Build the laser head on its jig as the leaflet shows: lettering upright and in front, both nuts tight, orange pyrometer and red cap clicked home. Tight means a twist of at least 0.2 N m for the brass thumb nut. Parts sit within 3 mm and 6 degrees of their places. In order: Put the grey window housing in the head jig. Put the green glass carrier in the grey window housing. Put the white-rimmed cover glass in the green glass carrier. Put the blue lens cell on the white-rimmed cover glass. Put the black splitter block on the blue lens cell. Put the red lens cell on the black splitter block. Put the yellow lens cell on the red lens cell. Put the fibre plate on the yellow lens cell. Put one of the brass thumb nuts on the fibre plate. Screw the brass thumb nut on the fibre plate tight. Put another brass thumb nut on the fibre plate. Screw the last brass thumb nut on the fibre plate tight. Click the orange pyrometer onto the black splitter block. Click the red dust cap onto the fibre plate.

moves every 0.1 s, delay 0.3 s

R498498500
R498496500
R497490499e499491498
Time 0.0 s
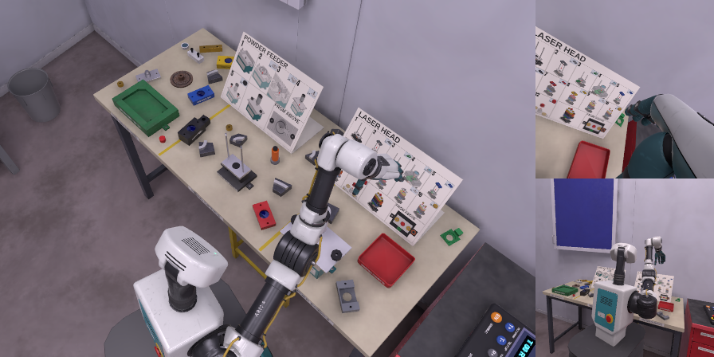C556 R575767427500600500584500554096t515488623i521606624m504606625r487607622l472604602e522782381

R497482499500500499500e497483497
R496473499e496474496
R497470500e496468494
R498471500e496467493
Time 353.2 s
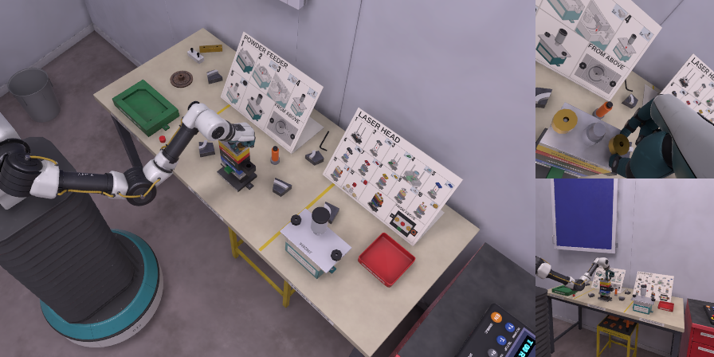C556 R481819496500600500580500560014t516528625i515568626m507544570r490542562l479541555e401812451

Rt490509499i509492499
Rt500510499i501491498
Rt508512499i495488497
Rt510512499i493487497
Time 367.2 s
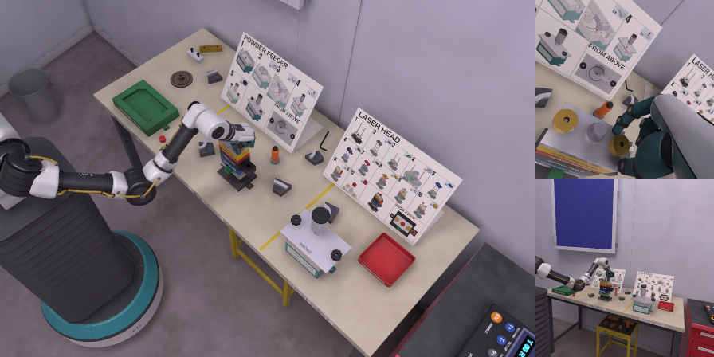C556 R481819496500600500580500560009t500531625i531564625m507544570r490542562l479541555e401812451

Rt510506500i494491498
Rt511506499i494491497
Ri493492496
Rt512507498i493491496
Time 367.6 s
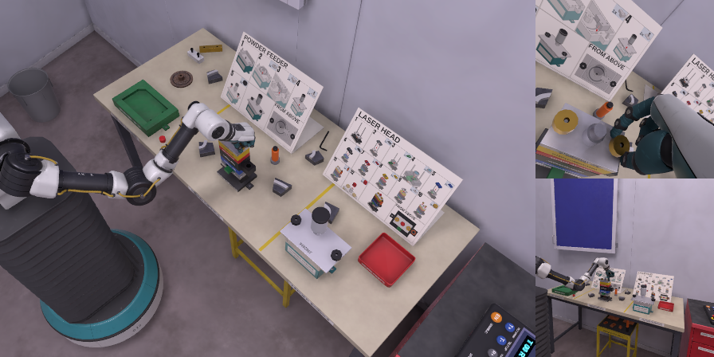C556 R481819496500600500580500560000t502537625i529560626m507544570r490542562l479541555e401812451

Rt513508497i493491496
Rt513509497i493490496
Rt513511496i494489496
Rt512512496
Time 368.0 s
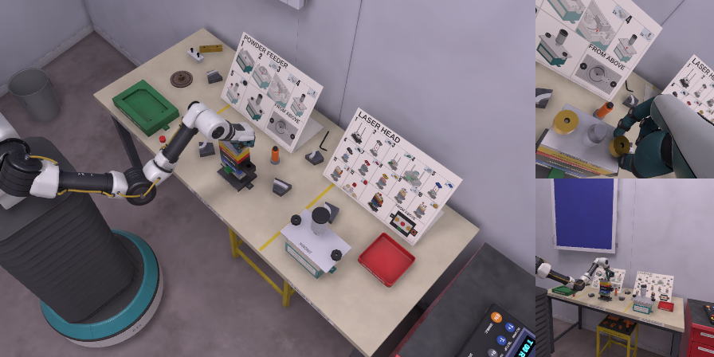C556 R480819496500600500580500560005t505534625i524563626m507544570r490542562l479541555e401812451

hold
Rt506497500i498503500
Rt505495500i498505500
Rt502495500i499505500
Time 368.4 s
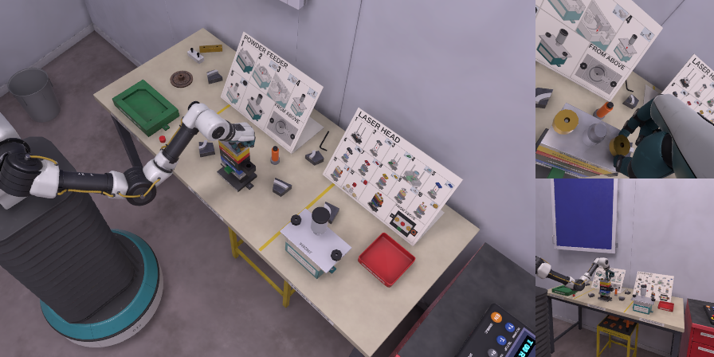C556 R481819496500600500580500560009t511530624i516565625m507544570r490542562l479541555e401812451

Rt494497500i506502500
Rt487502500i513498500
Rt484507500i516493500
Rt489509500i511492500
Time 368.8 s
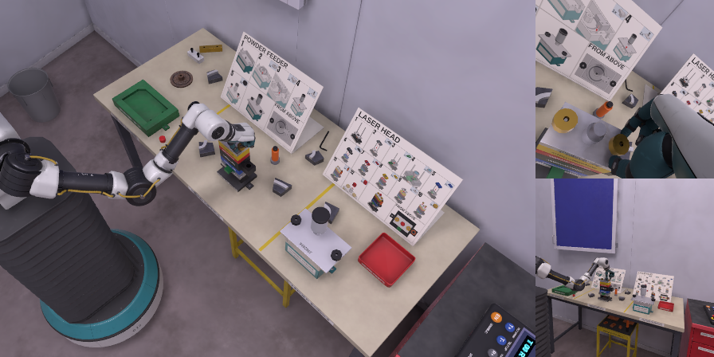C556 R481819496500600500580500560016t514526624i516570626m507544570r490542562l479541555e401812451

Rt498510500i503490499
Rt506512499i495488497
Rt510513499i493487497
Rt510507499i493491497
